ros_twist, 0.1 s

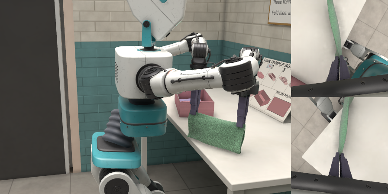R 386 -243 123, -5 -4 -100, 79 61 -7, 4. L 256 -76 122, -5 -4 -100, -79 -61 6, 4. Base. Camera -164 -1275 536, 17 95 -27, 99 -17 1

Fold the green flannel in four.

right_twist: {linear: {x: 0.053, y: 0.040, z: -0.046}, angular: {x: -0.24, y: 0.33, z: 0.04}}
right_gripper: {position: 0.000}
left_twist: {linear: {x: 0.054, y: 0.040, z: -0.046}, angular: {x: -0.29, y: 0.34, z: -0.02}}
left_gripper: {position: 0.000}
cmd_vel: {linear: {x: 0.000, y: 0.000}, angular: {z: 0.00}}
